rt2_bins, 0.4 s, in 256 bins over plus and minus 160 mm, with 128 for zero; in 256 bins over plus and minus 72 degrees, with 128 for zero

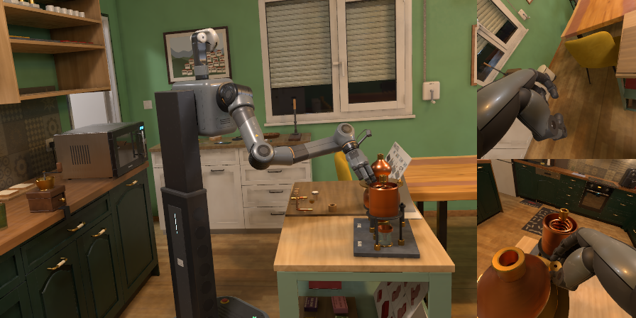R 280 -717 1007, 26 -34 -91, -80 -60 0, 18, tips 16 31 123, 25 65 125, 6 65 124, -13 41 57. L 522 351 1167, 0 0 -100, -100 9 0, 17, tips 17 -23 108, 26 -69 109, 6 -44 75, -13 -40 67. Base. Camera -1165 -1654 1464, 63 75 -20, 75 -65 -8

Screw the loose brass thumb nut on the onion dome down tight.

0 127 128 128 128 128 129 248 126 124 129 128 131 128 128 130 129 128 128 128 128 128 128 128 128 128 210 128 128 128 128 128 128 128 128 128 128 128 128 128 128 128
